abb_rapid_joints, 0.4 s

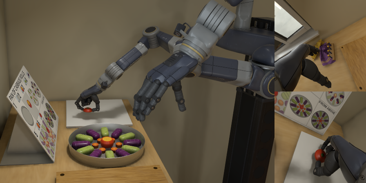R joints 74 92 -116 95 47 -45 76, 506 -438 51, 3 -2 -100, 87 -49 3, 25, tips 16 19 107, 17 73 108, 7 45 62, -10 43 56, -22 41 51. L joints -7 105 62 66 -60 -101 -51, 580 379 387, 0 0 -100, -100 0 0, 96, tips 15 12 123, 21 -106 124, 4 -106 125, -13 -107 122, -28 -104 102. Torso joints 548. Base. Camera 945 1009 675, -41 -85 -32, -91 42 5
T_ROB_R: MoveAbsJ [74.0,92.3,-116.3,94.8,47.1,-44.6,76.1], vmax, fine, tool0;
T_ROB_R: g_MoveTo 24.9;
T_ROB_R: Set_thumb [16.3,19.0,107.0];
T_ROB_R: Set_index [16.7,73.0,107.9];
T_ROB_R: Set_middle [6.5,44.8,62.3];
T_ROB_R: Set_ring [-10.4,43.1,55.7];
T_ROB_R: Set_little [-21.9,41.4,50.5];
T_ROB_L: MoveAbsJ [-7.0,105.4,61.6,65.7,-60.3,-101.1,-51.0], vmax, fine, tool0;
T_ROB_L: g_MoveTo 96.0;
T_ROB_L: Set_thumb [15.1,12.0,123.1];
T_ROB_L: Set_index [21.1,-105.7,124.2];
T_ROB_L: Set_middle [4.0,-106.2,125.3];
T_ROB_L: Set_ring [-12.5,-106.9,121.5];
T_ROB_L: Set_little [-28.1,-104.4,102.2];
Set_torso [547.9];
Set_base [0.0,0.0,0.0];

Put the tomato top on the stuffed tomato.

T_ROB_R: MoveAbsJ [68.7,91.4,-114.8,100.5,43.0,-53.3,84.8], vmax, fine, tool0;
T_ROB_R: g_MoveTo 9.9;
T_ROB_R: Set_thumb [16.6,23.8,105.8];
T_ROB_R: Set_index [17.4,67.5,106.3];
T_ROB_R: Set_ring [-10.6,43.4,55.5];
T_ROB_R: Set_little [-21.5,41.4,50.5];
T_ROB_L: MoveAbsJ [-7.2,105.1,61.8,66.1,-60.2,-101.0,-51.1], vmax, fine, tool0;
Set_torso [549.8];
